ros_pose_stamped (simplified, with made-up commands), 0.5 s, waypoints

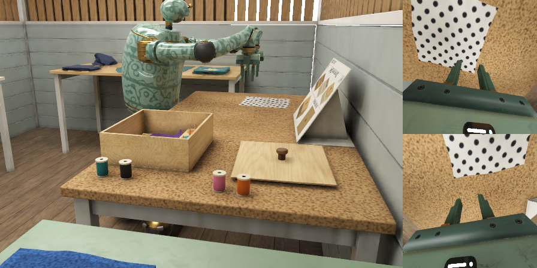R 568 -87 944, 0 0 -100, 100 0 0, 38. L 569 92 943, 1 0 -100, -100 0 -1, 38. Base. Camera 836 -1892 1202, -26 92 -29, 96 27 0
right_pose: {position: {x: 0.5683, y: -0.0870, z: 0.9435}, orientation: {x: 0.707, y: 0.707, z: 0.000, w: 0.002}}
right_gripper: {position: 0.0378}
left_pose: {position: {x: 0.5687, y: 0.0923, z: 0.9434}, orientation: {x: -0.707, y: 0.707, z: -0.004, w: 0.001}}
left_gripper: {position: 0.0378}
base: {forward: 0.0000, left: 0.0000, turn_left: 0.000}

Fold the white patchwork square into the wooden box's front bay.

right_pose: {position: {x: 0.5686, y: -0.0874, z: 0.9433}, orientation: {x: 0.707, y: 0.707, z: 0.001, w: 0.002}}
left_pose: {position: {x: 0.5690, y: 0.0917, z: 0.9433}, orientation: {x: -0.708, y: 0.707, z: -0.003, w: 0.002}}
base: {forward: 0.0021, left: 0.0095, turn_left: 0.000}
